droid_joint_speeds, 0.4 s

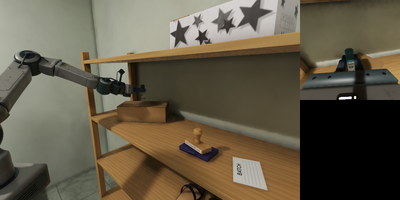R joints -13 53 -73 110 -16 -33 -118, 567 -462 175, 60 -77 -21, -79 -61 0, 24. Torso joints 417. Camera -342 -581 321, 97 8 -22, 7 -100 -4

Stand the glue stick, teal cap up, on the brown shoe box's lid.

[0.01, 0.03, 0.01, 0.00, 0.02, -0.02, 0.00, 0.82, 0.000]
